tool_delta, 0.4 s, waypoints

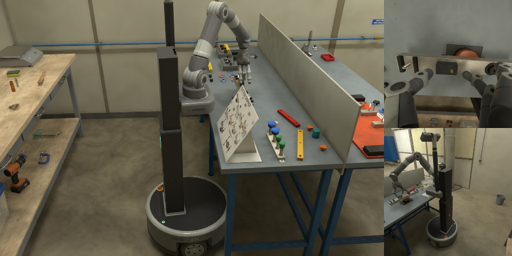R 339 907 2212, 1 100 -1, 8 -1 -100, 70, tips 0 -48 176, 30 110 168, 0 45 178, -30 110 168. Base. Camera 1078, -1 51 86, 100 1 0

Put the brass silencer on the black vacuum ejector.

R515580465500500466474t500514500i500515489m500485500r500515489 B500500500
